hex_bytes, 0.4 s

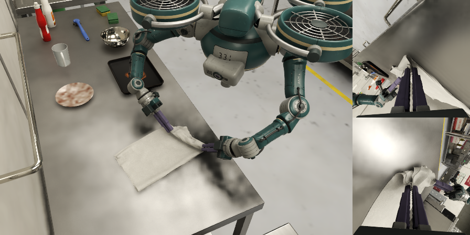R -18 947 897, 62 57 -53, 63 -77 -9, 4. L 126 940 788, -55 65 53, -18 53 -83, 4. Camera 977, 1 70 71, 100 -1 0

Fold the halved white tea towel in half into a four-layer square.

7AA7A38478FB7D9099EB77FB87A8497E57ECCD0ECF
